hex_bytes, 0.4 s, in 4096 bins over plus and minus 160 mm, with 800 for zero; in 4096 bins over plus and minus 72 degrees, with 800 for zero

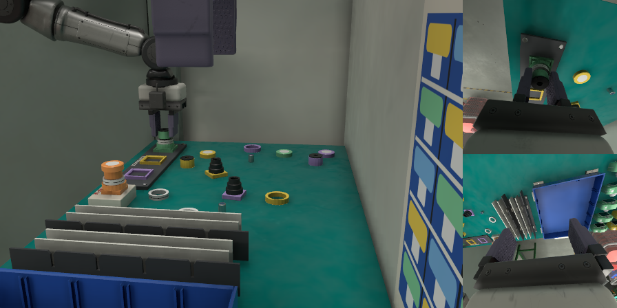R -24 22 375, 0 100 0, -16 0 -99, 94. L -154 248 1022, 0 100 0, 99 0 -17, 28. Base. Camera 302, 0 29 96, 100 1 0

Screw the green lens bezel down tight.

8008008008008008000007FC8017EC8027FC2B0BE1800800800
